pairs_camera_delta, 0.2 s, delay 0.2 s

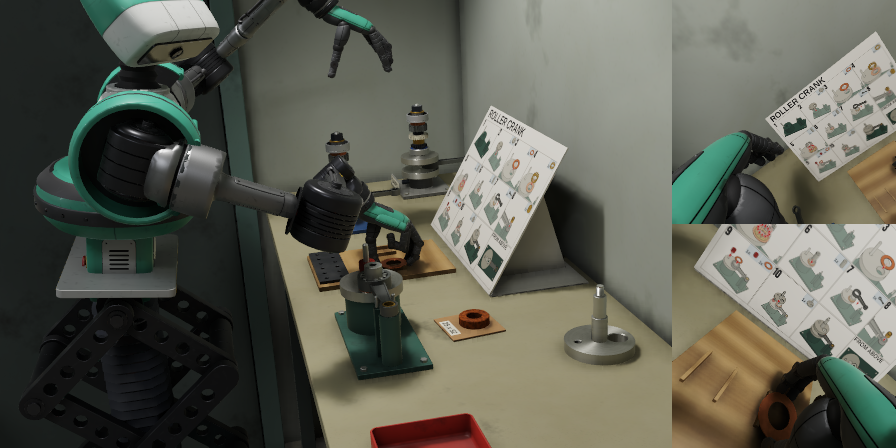R 115 72 1736, 10 94 32, 98 -14 12, 48, tips 15 15 125, 24 77 125, 6 78 125, -10 40 59, -21 40 54. L 49 -320 1791, 9 95 31, -99 13 -11, 96, tips 15 12 123, 21 -106 124, 4 -106 125, -13 -107 122, -28 -104 102. Base. Camera 660, -8 -94 -32

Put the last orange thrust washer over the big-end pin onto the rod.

R: position x=-9 y=-33 z=-50 rotation rx=-0.5 ry=-6.2 rz=-2.1 grip=-15 thumb thumb_x=+1 thumb_y=+7 thumb_z=+0 index index_x=-1 index_y=-4 index_z=-1 middle middle_x=+0 middle_y=-4 middle_z=-1 ring ring_x=+0 ring_y=+1 ring_z=-1 little little_x=+0 little_y=+1 little_z=-1 | L: position x=+0 y=+0 z=+0 | base forward=+0 left=+0 turn_left=+0.0
